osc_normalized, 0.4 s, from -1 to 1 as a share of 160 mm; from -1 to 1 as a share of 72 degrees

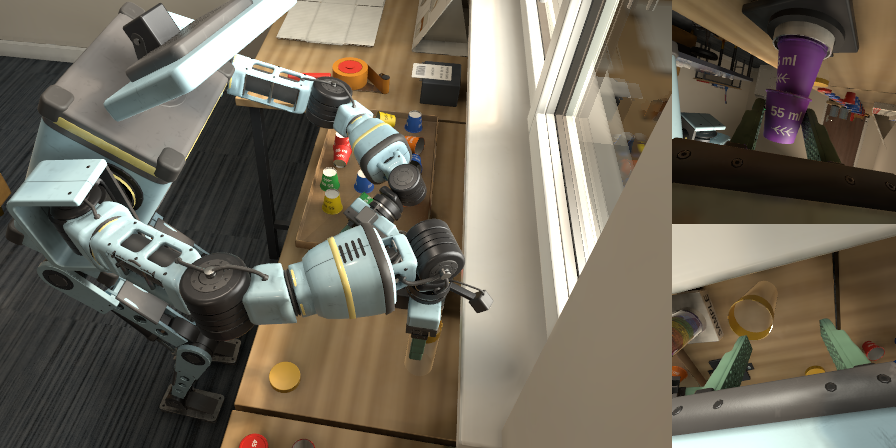R 658 -302 173, -1 1 -100, 0 -100 -1, 78. L 491 -103 93, -57 -71 -42, 78 -62 -1, 42. Base. Camera 614 -845 1002, -12 67 -73, 98 17 0

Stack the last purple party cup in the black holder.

[0.000, 0.000, 0.000, 0.000, 0.000, 0.000, -0.43, 0.006, -0.008, -0.227, 0.000, 0.000, 0.000, 0.23, 0.000, 0.000, 0.000]
